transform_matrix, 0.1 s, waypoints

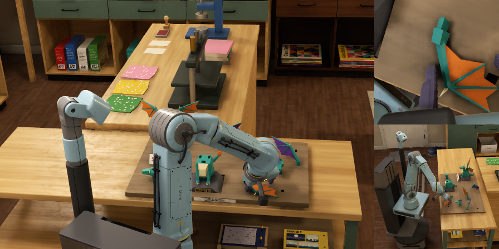R 447 -35 35, 32 36 -88, 80 -60 5, 72. Base. Camera -963 -657 1073, 76 45 -47, 49 -87 -4
matrix: 0.504 0.801 0.324 0.447 0.719 -0.597 0.356 -0.035 0.479 0.053 -0.876 0.035; gripper: 0.072
base: 0.000 0.000 0.000

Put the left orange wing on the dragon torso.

matrix: 0.503 0.800 0.326 0.451 0.717 -0.597 0.359 -0.037 0.482 0.053 -0.874 0.033
